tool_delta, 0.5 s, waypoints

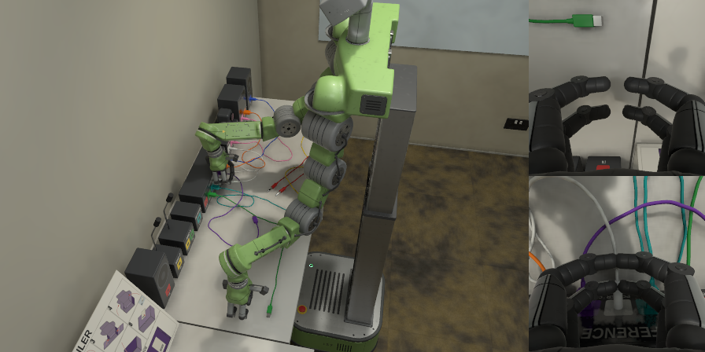R -208 1355 1374, 22 97 -6, -23 -1 -97, 0, tips 19 -5 129, 18 5 129, -18 8 132, -18 -8 133. L -125 1322 768, 0 100 0, -23 0 -97, 13, tips 19 15 130, 18 -15 131, -18 -15 130, -18 15 131. Base. Camera 2249, -3 70 72, 100 4 0

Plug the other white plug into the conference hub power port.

R498499499500498500500t500509494i500485490m500481485r500520485 L496501502500500500501t500500500i500500500m500500500r500500500 B501500500
